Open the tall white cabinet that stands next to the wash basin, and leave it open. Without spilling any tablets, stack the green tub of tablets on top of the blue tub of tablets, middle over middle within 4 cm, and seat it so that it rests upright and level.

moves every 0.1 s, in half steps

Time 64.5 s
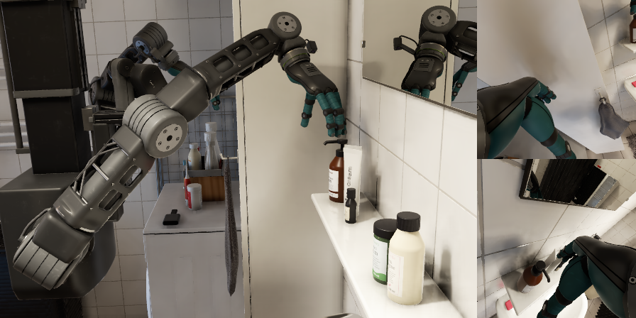C513 R541540510506600503550500414096t515488623i521606624m504606625r487607622e455534489 L467541595503600499403503474096t515512623i521394624m504394625r487393622e390535653

hold
R495490496501500498500
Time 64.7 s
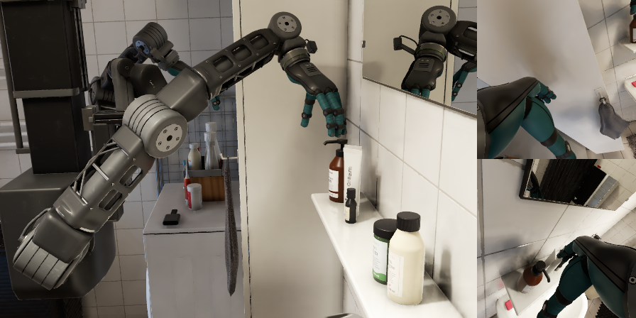C513 R541540510506600503550500414096t515488623i521606624m504606625r487607622e455534489 L467541595503600499403503474096t515512623i521394624m504394625r487393622e390535653

R485474488499500496500
R476454479498500493500e483478469
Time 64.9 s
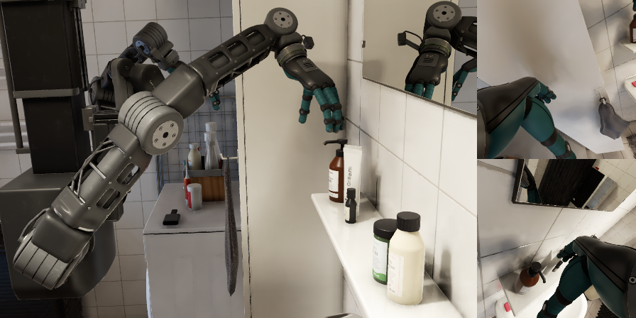C513 R539538508507600503550499414096t515488623i521606624m504606625r487607622e453532488 L467541595503600499403503474096t515512623i521394624m504394625r487393622e390535653

R470442472499502491500e484478462
R463430466500502489500e480476461
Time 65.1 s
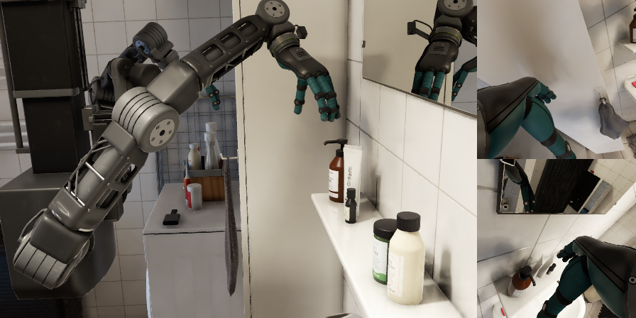C513 R535530505512599502549496413096t515488623i521606624m504606625r487607622e451529484 L467541595503600498403503474096t515512623i521394624m504394625r487393622e390535653

R460424464498502487500e470474466
R461426465498502487500e466474475
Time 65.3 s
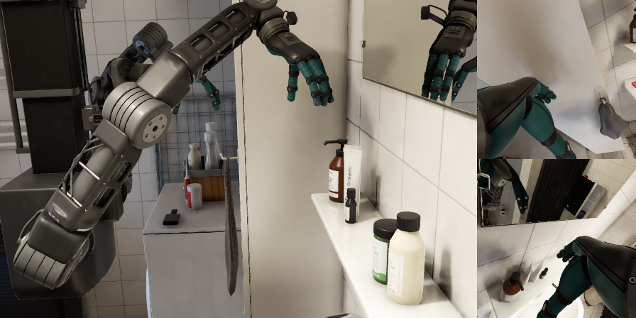C513 R531522501517599501549493413096t515488623i521606624m504606625r487607622e448526480 L467541595503600498403503474096t515512623i521394624m504394625r487393622e390535653

R463432468498500489500e467478484
R470442472499500491500e474482491
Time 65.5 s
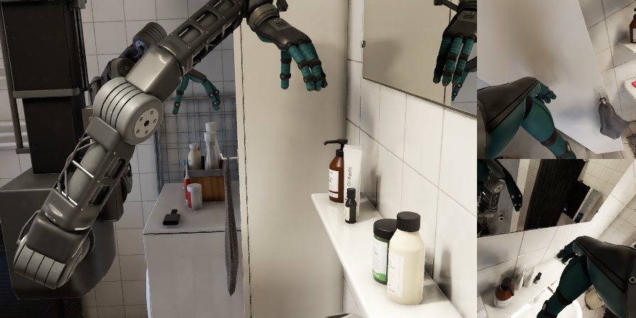C513 R527514497521598501548490413096t515488623i521606624m504606625r487607622e445524478 L467541595503600498403503474096t515512623i521394624m504394625r487393622e390535653

R475452476498502493500e479486495
R479462482500502494500e484490497
